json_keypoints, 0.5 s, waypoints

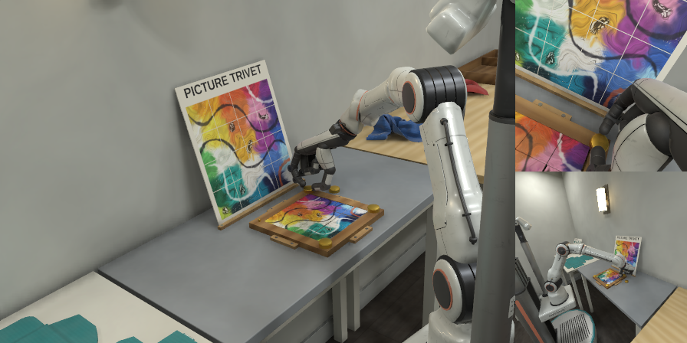R 690 -180 843, -1 25 -97, 99 16 3, 12, tips 24 42 155, 25 86 157, 9 64 89, -14 61 79, -31 59 72. Base. Camera -380 777 1528, 74 -54 -40, -62 -78 -8
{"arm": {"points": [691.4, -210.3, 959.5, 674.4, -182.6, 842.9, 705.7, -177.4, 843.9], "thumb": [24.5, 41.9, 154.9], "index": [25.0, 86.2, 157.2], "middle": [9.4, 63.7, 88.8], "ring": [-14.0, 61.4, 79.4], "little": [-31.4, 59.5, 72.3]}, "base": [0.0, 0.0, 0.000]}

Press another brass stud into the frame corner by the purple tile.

{"arm": {"points": [690.9, -210.2, 946.8, 679.8, -181.3, 830.5, 699.5, -178.1, 831.1], "thumb": [25.7, 58.7, 147.8], "index": [27.5, 72.0, 150.2], "middle": [9.3, 63.7, 89.6], "ring": [-14.3, 61.0, 79.7], "little": [-30.4, 59.0, 73.1]}, "base": [0.0, -0.1, 0.000]}
